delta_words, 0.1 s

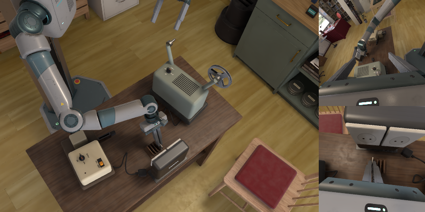R 97 1367 548, 25 91 -34, -82 1 -57, 4. L 94 962 969, -33 60 -73, -72 33 61, 128. Camera 1429, 6 87 49, 100 -7 0

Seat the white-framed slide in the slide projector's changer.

R left 5 up 23 near 1 ccw 3 tipright 2 close 3 L right 0
